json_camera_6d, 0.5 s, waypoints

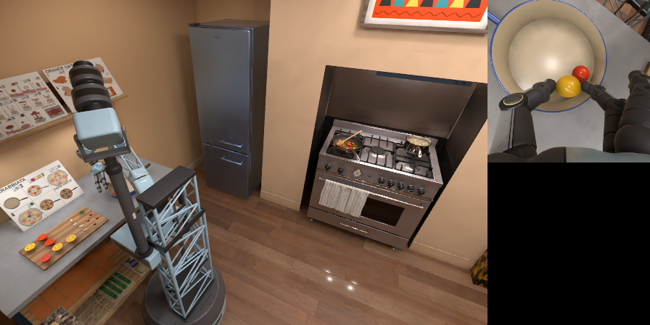R -1007 147 1888, 49 79 36, -3 43 -90, 45, tips 0 -36 176, 30 111 168, 0 32 178, -30 110 168. Base. Camera 1288, 0 -82 -57
{"arm": {"position": [-1.007, 0.147, 1.888], "rotation": [0.871, -0.433, -0.230, -0.027, 0.426, -0.904], "gripper": 0.045, "thumb": [0.000, -0.036, 0.176], "index": [0.030, 0.111, 0.168], "middle": [0.000, 0.032, 0.178], "ring": [-0.030, 0.110, 0.168]}, "base": [0.000, 0.000, 0.000]}

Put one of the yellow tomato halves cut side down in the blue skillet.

{"arm": {"position": [-1.008, 0.187, 1.915], "rotation": [0.851, -0.466, -0.243, -0.028, 0.421, -0.906], "gripper": 0.030, "thumb": [0.000, -0.033, 0.175], "index": [0.030, 0.111, 0.167], "middle": [0.000, 0.028, 0.177], "ring": [-0.030, 0.110, 0.168]}, "base": [0.000, 0.000, 0.000]}
